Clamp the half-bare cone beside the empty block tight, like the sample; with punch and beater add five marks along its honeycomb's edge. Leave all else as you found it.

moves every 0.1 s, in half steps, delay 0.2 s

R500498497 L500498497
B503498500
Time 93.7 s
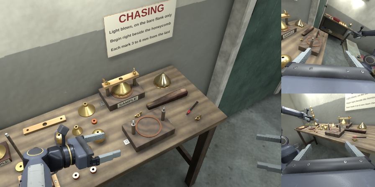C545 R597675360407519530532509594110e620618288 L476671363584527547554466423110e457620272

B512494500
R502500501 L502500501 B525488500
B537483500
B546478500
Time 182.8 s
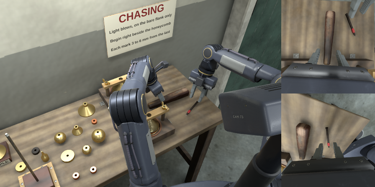C545 R562699442481595475579500439039e621634394 L521698446536592518545499411053e491623360

R505454504 L492454494
R503474503 L495474496
hold
R500498497500500500503
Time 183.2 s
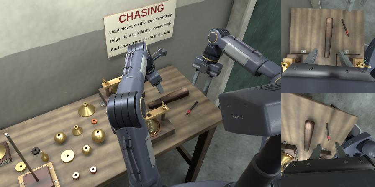C545 R564683444481595475579500439045e619633394 L518683444536591518545499411069e490621356

hold
hold
R501498498
hold
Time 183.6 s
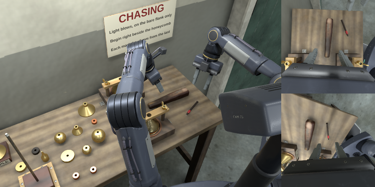C545 R564682444481595475579500439045e618633394 L518682444536591518545499411069e490621356

hold
hold
hold
hold
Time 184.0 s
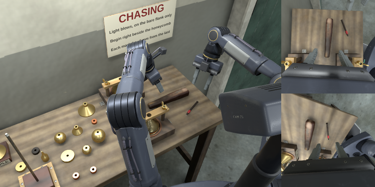C545 R564682444481595475579500439048e618633394 L518682444536591518545499411069e490621356

hold
hold
hold
hold
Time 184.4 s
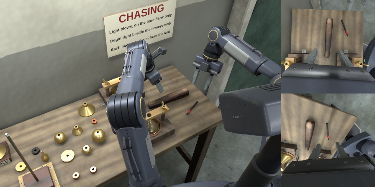C545 R564682444481595475579500439048e618633394 L518682444536591518545499411069e490621356

done
